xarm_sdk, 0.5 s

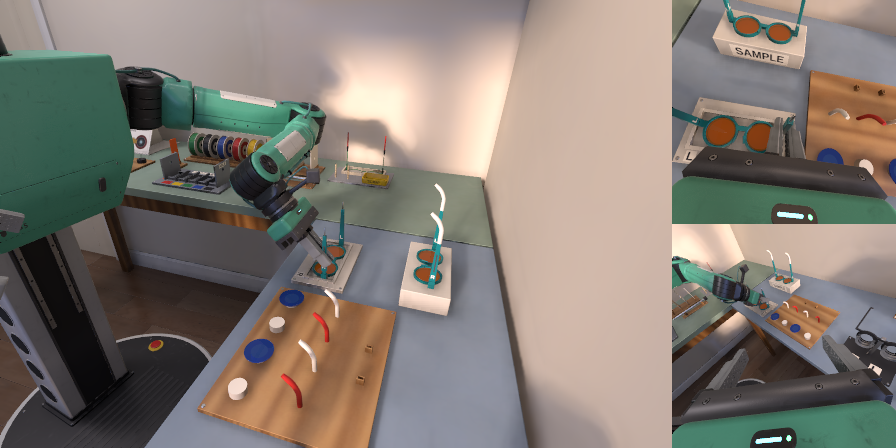R 434 -204 266, 44 73 -53, 84 -55 -5, 110. L 582 195 60, 66 10 -74, 15 -99 0, 5. Base. Camera 839 -321 456, -37 80 -48, 90 43 2
right.set_servo_cartesian([433.9, -203.5, 266.1, -175.0, -58.1, 52.7])
right.set_gripper_position(850)
left.set_servo_cartesian([581.6, 194.9, 59.9, 180.0, -42.2, 8.9])
left.set_gripper_position(39)
base.move(0.0, 0.0, 0.0)

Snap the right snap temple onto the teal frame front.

right.set_servo_cartesian([433.7, -203.4, 266.2, -174.9, -58.0, 52.6])
left.set_servo_cartesian([580.8, 195.0, 55.3, 179.9, -42.3, 8.9])
left.set_gripper_position(0)
base.move(0.1, 0.0, 0.0)
